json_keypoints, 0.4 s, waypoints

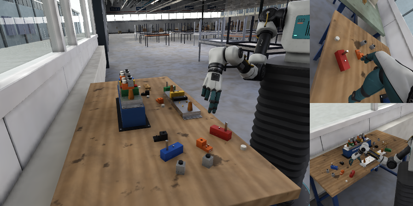R 595 -166 999, 9 -14 -99, 83 56 0, 96, tips 15 -12 123, 24 105 125, 7 105 126, -10 40 66, -22 39 59. Base. Camera 1292 241 1327, -62 -69 -37, -73 68 -4
{"arm": {"points": [583.9, -149.3, 1116.8, 546.8, -198.5, 998.6, 643.3, -134.1, 998.4], "thumb": [14.6, -11.5, 123.1], "index": [24.2, 104.7, 124.7], "middle": [6.7, 105.2, 125.8], "ring": [-10.1, 40.2, 66.0], "little": [-21.6, 39.0, 59.2]}, "base": [0.0, 0.0, 0.000]}

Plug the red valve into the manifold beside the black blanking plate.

{"arm": {"points": [585.5, -119.1, 1112.7, 580.9, -181.7, 995.1, 633.6, -78.4, 995.3], "thumb": [14.6, -11.1, 123.3], "index": [24.2, 104.7, 124.8], "middle": [6.7, 105.4, 125.8], "ring": [-10.1, 40.2, 66.1], "little": [-21.1, 39.0, 58.6]}, "base": [0.0, -0.1, 0.000]}
